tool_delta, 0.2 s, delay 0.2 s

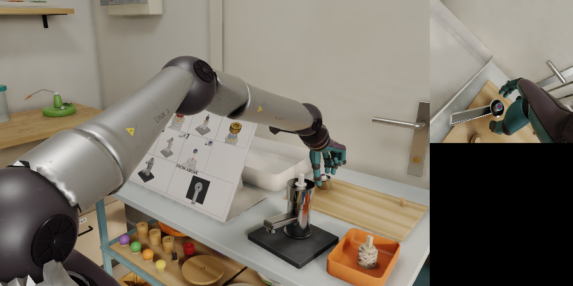R 299 416 925, 17 99 3, 61 -13 78, 62, tips 15 8 125, 23 86 126, 6 85 126, -10 40 66, -21 39 60. Base. Camera 462, 0 32 95, 100 1 0

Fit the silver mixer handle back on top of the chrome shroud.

R501499510500500500494t500504500i500496500m500495500l501500500 B500500500
